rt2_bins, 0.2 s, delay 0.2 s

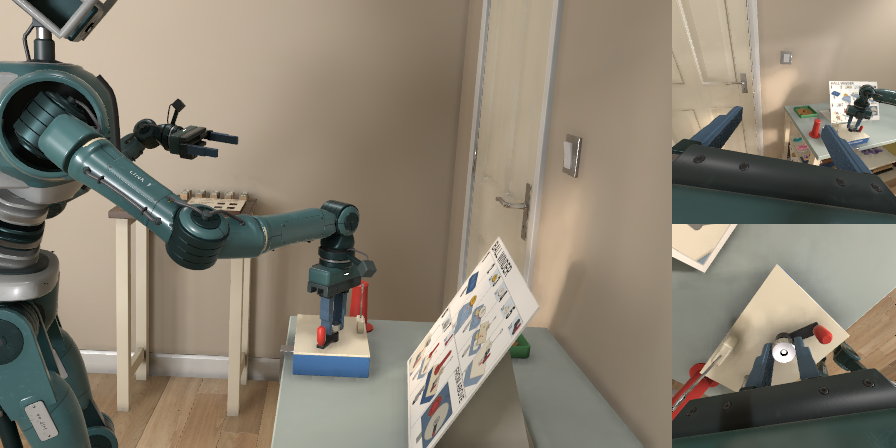R 544 -260 874, 0 0 -100, -79 -61 0, 29. L 421 307 1146, 83 -55 -7, -55 -81 -17, 110. Base. Camera 118 -1557 1363, 30 93 -21, 95 -30 5

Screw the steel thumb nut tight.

0 128 128 128 128 128 92 218 128 128 128 128 128 128 0 128 128 128
